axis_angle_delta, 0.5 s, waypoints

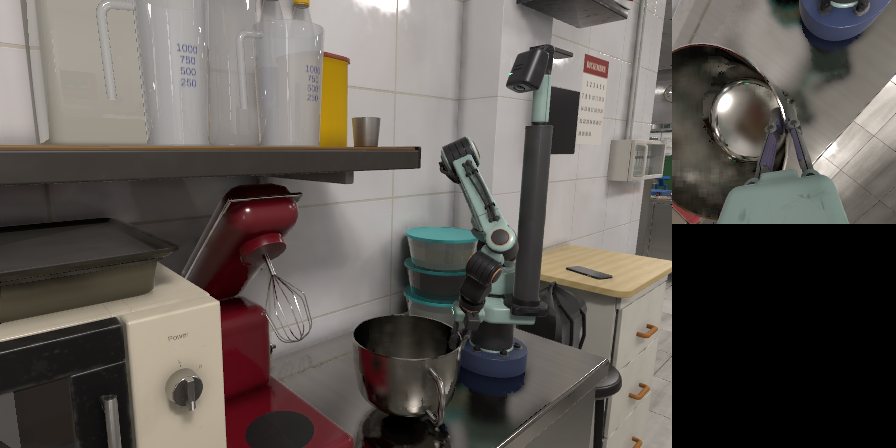R 126 220 148, 10 -46 -88, -99 -10 -6, 3. Camera 290 1055 526, 9 -98 -17, -100 -10 0

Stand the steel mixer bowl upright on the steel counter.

position: -0.1 0.0 -1.6; rotation: 0.23 -0.97 -0.08 0.9; gripper: 0.0
